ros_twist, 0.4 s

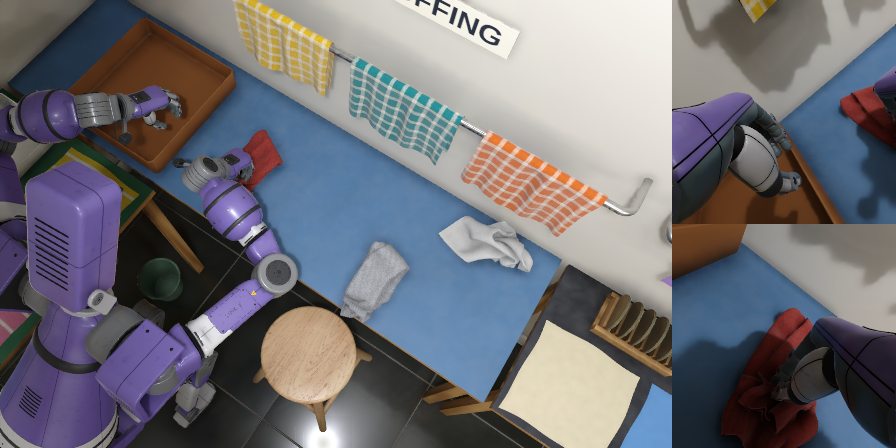R 597 21 801, 1 0 -100, 100 1 1, 0, tips 15 38 126, 21 51 126, 3 53 126, -13 47 122. L 581 204 933, 17 -3 -98, -97 17 -17, 28, tips 15 -25 124, 21 -68 125, 4 -68 125, -12 -69 122. Base. Camera 208 -553 2126, 30 19 -93, 57 -82 1

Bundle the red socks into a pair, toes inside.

right_twist: {linear: {x: 0.005, y: 0.000, z: 0.047}, angular: {x: 0.01, y: -0.05, z: -0.02}}
right_gripper: {position: 0.000}
right_thumb: {thumb_x: 0.000, thumb_y: 0.000, thumb_z: 0.000}
right_index: {index_x: 0.000, index_y: 0.000, index_z: 0.000}
right_middle: {middle_x: 0.000, middle_y: 0.000, middle_z: 0.000}
right_ring: {ring_x: 0.000, ring_y: 0.000, ring_z: 0.000}
left_twist: {linear: {x: 0.000, y: 0.000, z: 0.000}, angular: {x: 0.00, y: 0.00, z: 0.00}}
left_gripper: {position: 0.028}
left_thumb: {thumb_x: 0.000, thumb_y: 0.000, thumb_z: 0.000}
left_index: {index_x: 0.000, index_y: 0.000, index_z: 0.000}
left_middle: {middle_x: 0.000, middle_y: 0.000, middle_z: 0.000}
left_ring: {ring_x: 0.000, ring_y: 0.000, ring_z: 0.000}
cmd_vel: {linear: {x: 0.000, y: 0.000}, angular: {z: 0.000}}
